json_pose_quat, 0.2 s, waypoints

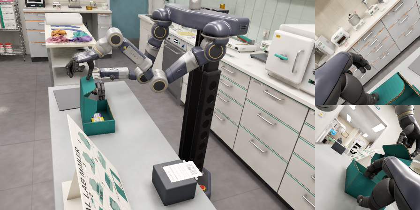R 498 -122 913, 24 70 -67, 20 64 74, 46, tips 15 17 125, 24 77 125, 6 79 126, -10 40 66, -21 39 59. L 625 -51 1092, 19 -9 -98, -89 40 -21, 55, tips 15 -12 124, 24 -82 125, 6 -83 125, -10 -41 66, -22 -39 60. Base. Camera 982 1010 1519, -54 -71 -46, -82 57 7
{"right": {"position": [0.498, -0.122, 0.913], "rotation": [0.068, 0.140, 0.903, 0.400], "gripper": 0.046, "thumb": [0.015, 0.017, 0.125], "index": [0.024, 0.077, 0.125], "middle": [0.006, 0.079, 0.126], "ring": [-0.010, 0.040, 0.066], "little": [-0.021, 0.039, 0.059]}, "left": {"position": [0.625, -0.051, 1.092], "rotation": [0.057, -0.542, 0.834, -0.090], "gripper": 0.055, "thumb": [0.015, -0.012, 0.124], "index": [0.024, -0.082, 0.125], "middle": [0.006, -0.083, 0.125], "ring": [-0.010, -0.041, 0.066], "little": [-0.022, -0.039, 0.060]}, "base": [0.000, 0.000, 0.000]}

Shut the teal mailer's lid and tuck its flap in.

{"right": {"position": [0.497, -0.121, 0.901], "rotation": [0.062, 0.142, 0.910, 0.385], "gripper": 0.031, "index": [0.023, 0.068, 0.124], "middle": [0.006, 0.061, 0.122]}, "left": {"position": [0.606, -0.045, 1.078], "rotation": [0.042, -0.543, 0.836, -0.061], "index": [0.024, -0.081, 0.125], "little": [-0.021, -0.039, 0.060]}}
